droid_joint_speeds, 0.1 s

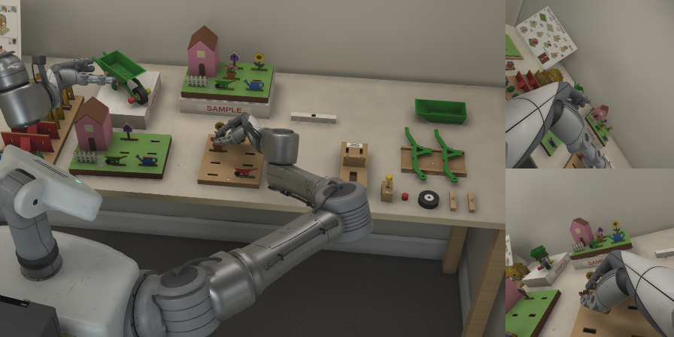R joints 73 52 -93 83 20 6 133, 771 -69 65, -5 83 -56, 100 9 4, 4, tips 16 36 134, 17 65 136, 7 47 80, -11 43 71. L joints 75 63 -28 133 -131 98 -18, 575 130 375, 72 -66 -21, -60 -74 30, 104, tips 9 10 133, 25 -112 135, 6 -113 135, -11 -113 131. Torso joints 576. Base. Camera -623 -565 1358, 70 20 -69, 27 -96 -1

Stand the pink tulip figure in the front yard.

[0.00, 0.00, 0.00, 0.00, 0.00, 0.00, 0.00, 1.00, 0.005, 0.010, 0.000, 0.005, -0.010, 0.000, 0.000, 0.000, 0.000, 0.000, 0.000, 0.000, 0.00, 0.00, 0.00, 0.00, 0.00, 0.00, 0.00, 0.00, 0.000, 0.000, 0.000, 0.000, 0.000, 0.000, 0.000, 0.000, 0.000, 0.000, 0.000, 0.000, 0.000, 0.000, 0.000, 0.00]
